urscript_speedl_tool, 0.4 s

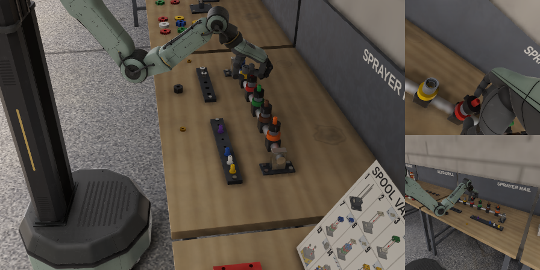R 168 771 1427, 0 100 0, 100 0 5, 31, tips 21 21 132, 21 91 133, 8 53 81, -14 51 71. Base. Camera 1685, 0 58 82, 100 1 0

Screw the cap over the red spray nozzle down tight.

speedl(in_tool([-0.018, -0.029, -0.032, 0.00, 0.00, 0.00]), a=5)
rq_move(139)
set_thumb([0.006, -0.030, 0.031])
set_index([-0.001, 0.031, 0.033])
set_middle([0.000, 0.000, 0.010])
set_ring([0.001, -0.006, 0.015])
set_base([0.000, 0.000, 0.000])
